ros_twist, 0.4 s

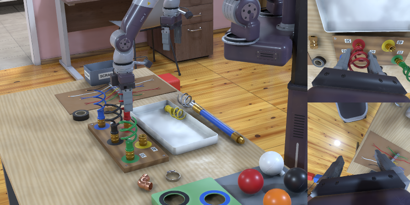R 413 26 178, 0 0 -100, 0 100 0, 94. L 348 512 110, 0 0 -100, -70 72 0, 49. Camera -513 1854 803, 45 -80 -40, -88 -47 -4

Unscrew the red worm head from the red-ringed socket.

right_twist: {linear: {x: 0.000, y: 0.000, z: 0.000}, angular: {x: 0.00, y: 0.00, z: 0.00}}
right_gripper: {position: 0.094}
left_twist: {linear: {x: 0.001, y: -0.001, z: 0.001}, angular: {x: 0.00, y: 0.01, z: 2.24}}
left_gripper: {position: 0.043}
